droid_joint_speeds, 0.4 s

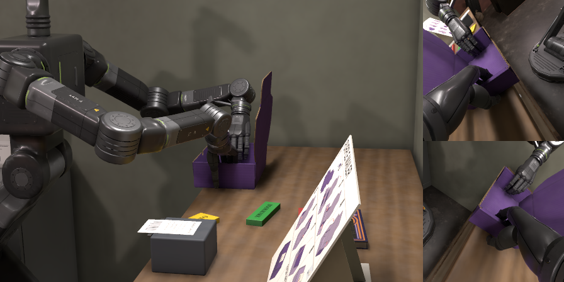R joints 67 21 -76 81 87 -59 -36, 478 23 871, 0 0 -100, 6 100 0, 37, tips 15 31 124, 21 83 125, 4 84 126, -13 81 122, -28 90 109. L joints 46 37 -28 71 84 -96 -79, 494 275 872, 1 0 -100, 7 100 0, 34, tips 15 -32 124, 21 -80 125, 4 -82 125, -13 -77 122, -28 -72 109. Torso joints 317. Base. Camera 729 -1749 1398, -14 96 -22, 99 14 -2

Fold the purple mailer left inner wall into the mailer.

[0.00, 0.01, 0.01, 0.00, 0.01, 0.00, -0.01, 0.64, 0.000, 0.003, 0.000, 0.000, 0.003, 0.000, 0.000, 0.000, 0.000, 0.000, 0.003, 0.000, 0.000, 0.000, 0.000, 0.00, 0.01, 0.00, -0.01, 0.00, -0.01, -0.01, 0.68, 0.000, -0.004, 0.000, 0.000, 0.000, 0.000, 0.000, 0.000, 0.000, 0.000, -0.003, 0.000, 0.000, -0.002, 0.003, 0.000, 0.000, 0.000, 0.000]
